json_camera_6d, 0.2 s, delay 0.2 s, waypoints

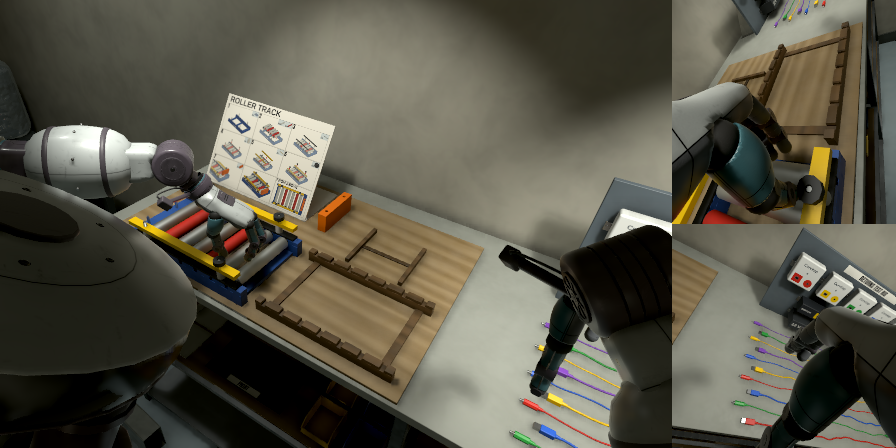R 313 176 596, -6 81 59, 72 -38 59, 119, tips 21 -14 152, 30 130 154, 6 130 155. L -235 67 1022, -6 81 58, -100 -2 -8, 38, tips 17 -27 153, 30 -85 154, 6 -86 154. Base. Camera 795, 6 -81 -59
{"right": {"position": [0.313, 0.176, 0.596], "rotation": [-0.696, -0.454, 0.556, 0.716, -0.379, 0.587], "gripper": 0.119, "thumb": [0.021, -0.014, 0.152], "index": [0.030, 0.130, 0.154], "middle": [0.006, 0.130, 0.155]}, "left": {"position": [-0.235, 0.067, 1.022], "rotation": [0.052, 0.584, -0.810, -0.997, -0.018, -0.077], "gripper": 0.038, "thumb": [0.017, -0.027, 0.153], "index": [0.030, -0.085, 0.154], "middle": [0.006, -0.086, 0.154]}, "base": [0.000, 0.000, 0.000]}

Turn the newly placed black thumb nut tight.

{"right": {"position": [0.314, 0.177, 0.595], "rotation": [-0.696, -0.455, 0.555, 0.716, -0.379, 0.587], "gripper": 0.119, "thumb": [0.021, -0.014, 0.152], "index": [0.030, 0.130, 0.154], "middle": [0.006, 0.130, 0.155]}, "left": {"position": [-0.235, 0.091, 0.989], "rotation": [0.055, 0.592, -0.804, -0.996, -0.021, -0.083], "gripper": 0.032, "thumb": [0.021, -0.033, 0.153], "index": [0.030, -0.085, 0.154], "middle": [0.006, -0.086, 0.155]}, "base": [0.000, 0.000, 0.000]}
